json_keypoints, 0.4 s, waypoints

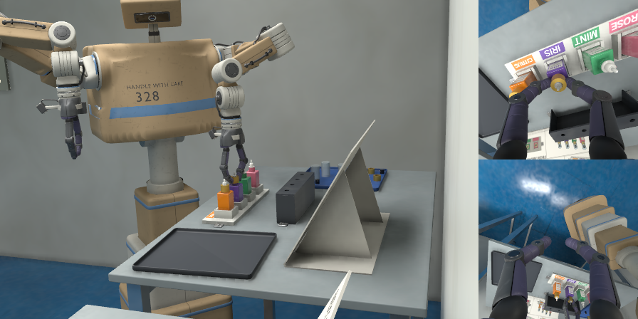R 269 -327 1071, 0 0 -100, -92 40 0, 23, tips 0 -20 146, 0 20 146. L 364 98 952, 0 0 -100, -44 90 0, 18, tips 0 18 146, 0 -17 146. Base. Camera 1822 -567 1357, -88 41 -21, 43 90 -5
{"right": {"points": [268.9, -327.0, 1190.9, 288.5, -335.4, 1070.8, 249.1, -318.1, 1070.9], "thumb": [0.0, -19.9, 146.4], "index": [0.0, 19.7, 146.2]}, "left": {"points": [363.9, 97.7, 1072.2, 355.6, 115.0, 952.1, 372.6, 80.5, 952.2], "thumb": [0.0, 18.3, 145.6], "index": [0.0, -16.7, 145.7]}, "base": [0.0, 0.0, 0.000]}

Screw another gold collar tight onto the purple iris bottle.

{"right": {"points": [268.9, -326.6, 1190.9, 288.4, -335.1, 1070.9, 249.1, -317.9, 1070.9]}, "left": {"points": [363.0, 97.6, 1070.5, 368.1, 108.4, 950.5, 358.0, 87.0, 950.4], "thumb": [0.0, 4.2, 140.4], "index": [0.0, 4.5, 136.6]}}
